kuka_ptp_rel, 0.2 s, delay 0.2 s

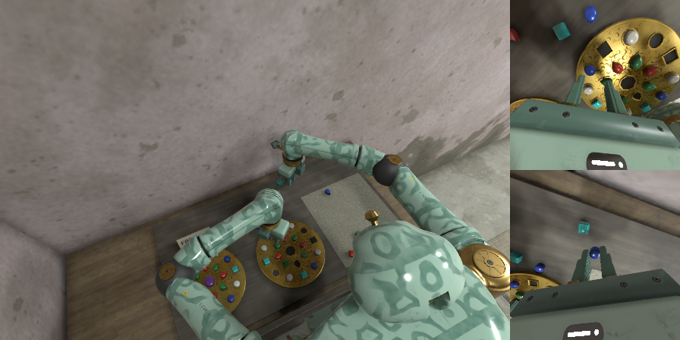R joints 100 12 -84 61 119 -111 54, 641 -79 58, 1 1 -100, 51 -86 -1, 18. L joints 97 30 -82 113 124 -118 70, 466 88 65, 0 -1 -100, -79 -62 0, 37. Torso joints 191. Base. Camera 130 231 928, 57 -19 -80, -40 -91 -6

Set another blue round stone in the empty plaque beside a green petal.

R: PTP_REL {A1 1.10, A2 2.42, A3 -1.82, A4 11.59, A5 1.02, A6 1.06, A7 8.76}
R: GRIP(0.0)
L: PTP_REL {A1 -2.11, A2 -0.78, A3 3.65, A4 -7.65, A5 -1.00, A6 -2.75, A7 -13.75}
